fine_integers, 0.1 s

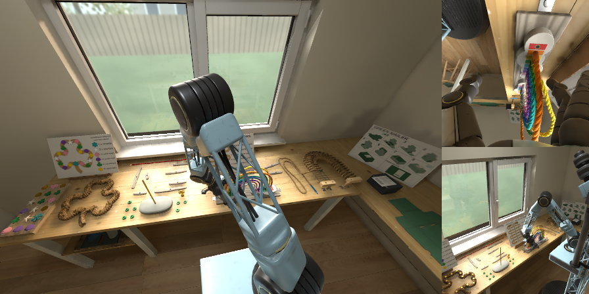R 507 43 106, -2 -58 -82, 100 -4 0, 136, tips 0 -82 176, 30 125 157, 0 77 179, -30 125 157. Base. Camera 24 188 906, 75 -14 -65, -19 -98 0
50700,4317,10617,19121,18321,-6056,13620,0,-8232,17605,3034,12492,15683,0,7718,17911,-3034,12457,15694,0,0,0

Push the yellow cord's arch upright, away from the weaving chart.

50705,4321,10615,19122,18319,-6055,13977,0,-8312,17593,3034,12487,15691,0,8033,17808,-3034,12440,15683,8,-1,1
